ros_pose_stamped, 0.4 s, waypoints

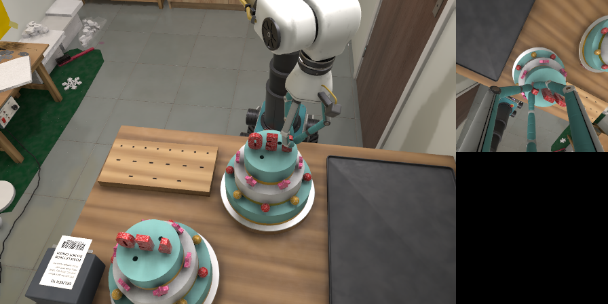R 651 91 1053, 1 -6 -100, 9 -99 7, 8, tips 0 -6 199, 11 4 199, -12 6 199. Base. Camera 1144 103 1638, -58 -19 -79, -27 96 -4
pose: {position: {x: 0.6509, y: 0.0915, z: 1.0533}, orientation: {x: 0.998, y: 0.047, z: 0.005, w: 0.033}}
gripper: {position: 0.0077}
thumb: {thumb_x: 0.0000, thumb_y: -0.0055, thumb_z: 0.1985}
index: {index_x: 0.0110, index_y: 0.0041, index_z: 0.1992}
middle: {middle_x: -0.0123, middle_y: 0.0055, middle_z: 0.1990}
base: {forward: 0.0000, left: 0.0000, turn_left: 0.000}

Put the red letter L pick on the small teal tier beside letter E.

gripper: {position: 0.0267}
thumb: {thumb_x: 0.0000, thumb_y: -0.0188, thumb_z: 0.1990}
index: {index_x: 0.0178, index_y: 0.0091, index_z: 0.1992}
middle: {middle_x: -0.0181, middle_y: 0.0102, middle_z: 0.1990}
base: {forward: -0.0001, left: 0.0001, turn_left: 0.000}
